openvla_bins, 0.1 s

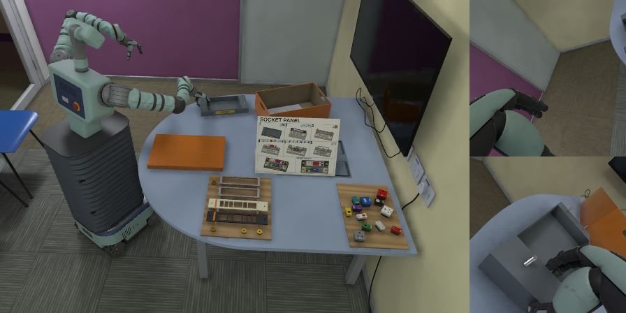R -205 -323 2364, 0 73 68, 99 -10 11, 40, tips 13 21 103, 21 74 105, 6 74 106. L -590 -597 2216, -2 73 68, -61 53 -59, 81, tips 13 10 103, 18 -89 104, 3 -89 105. Base. Camera 1419, 2 -73 -68

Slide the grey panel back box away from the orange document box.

123 128 127 128 128 128 78 128 128 128 128 128 128 128 128 128 128 128 128 128 128 128 255 128 128 128 128 128 128 128 128 128 128 128 128
